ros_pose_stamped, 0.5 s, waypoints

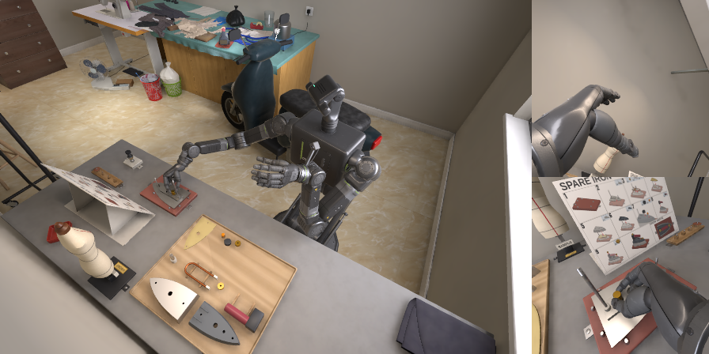R 569 -475 65, 45 57 -68, 78 -63 -1, 4, tips 16 33 124, 16 61 125, 7 45 62, -10 43 56, -22 42 51. L 462 1 508, 53 -83 16, -69 -54 -49, 96, tips 15 12 123, 21 -106 124, 4 -106 125, -13 -107 122, -28 -104 102. Base. Camera 889 399 1088, -51 -44 -74, -67 74 3
right_pose: {position: {x: 0.5694, y: -0.4749, z: 0.0652}, orientation: {x: -0.829, y: -0.394, z: -0.356, w: 0.176}}
right_gripper: {position: 0.0045}
right_thumb: {thumb_x: 0.0161, thumb_y: 0.0335, thumb_z: 0.1240}
right_index: {index_x: 0.0161, index_y: 0.0606, index_z: 0.1252}
right_middle: {middle_x: 0.0066, middle_y: 0.0453, middle_z: 0.0623}
right_ring: {ring_x: -0.0101, ring_y: 0.0433, ring_z: 0.0557}
right_little: {little_x: -0.0219, little_y: 0.0417, little_z: 0.0512}
left_pose: {position: {x: 0.4622, y: 0.0013, z: 0.5078}, orientation: {x: 0.471, y: -0.446, z: 0.739, w: 0.182}}
left_gripper: {position: 0.0960}
left_thumb: {thumb_x: 0.0150, thumb_y: 0.0120, thumb_z: 0.1231}
left_index: {index_x: 0.0211, index_y: -0.1056, index_z: 0.1242}
left_middle: {middle_x: 0.0040, middle_y: -0.1062, middle_z: 0.1253}
left_ring: {ring_x: -0.0126, ring_y: -0.1069, ring_z: 0.1215}
left_little: {little_x: -0.0281, little_y: -0.1044, little_z: 0.1022}
base: {forward: 0.0000, left: 0.0000, turn_left: 0.000}

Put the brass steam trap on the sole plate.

right_pose: {position: {x: 0.5693, y: -0.4754, z: 0.0541}, orientation: {x: -0.829, y: -0.394, z: -0.356, w: 0.176}}
right_gripper: {position: 0.0000}
right_thumb: {thumb_x: 0.0182, thumb_y: 0.0504, thumb_z: 0.1181}
right_index: {index_x: 0.0184, index_y: 0.0452, index_z: 0.1196}
right_middle: {middle_x: 0.0066, middle_y: 0.0446, middle_z: 0.0631}
right_ring: {ring_x: -0.0102, ring_y: 0.0436, ring_z: 0.0555}
right_little: {little_x: -0.0215, little_y: 0.0417, little_z: 0.0513}
left_pose: {position: {x: 0.4623, y: 0.0012, z: 0.5078}, orientation: {x: 0.471, y: -0.446, z: 0.739, w: 0.182}}
base: {forward: 0.0001, left: 0.0000, turn_left: 0.000}
